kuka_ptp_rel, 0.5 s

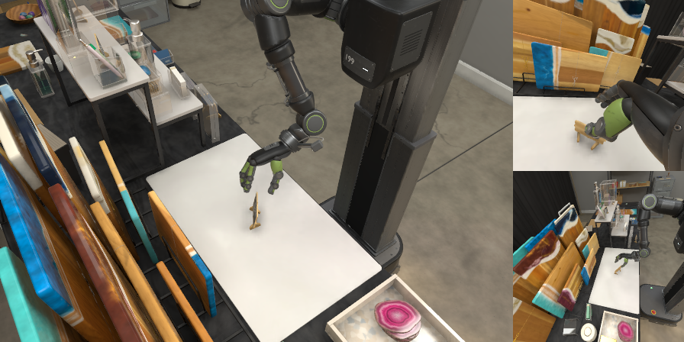R joints 111 0 36 118 33 72 4, 454 42 129, 40 34 -85, 83 -53 18, 47, tips 16 18 113, 25 81 114, 6 82 114, -12 82 112, -28 80 98. Torso joints 835. Camera 884 635 961, -40 -56 -72, -82 57 1

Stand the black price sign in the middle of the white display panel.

PTP_REL {A1 9.35, A2 5.25, A3 3.22, A4 8.98, A5 4.47, A6 0.05, A7 -2.90}
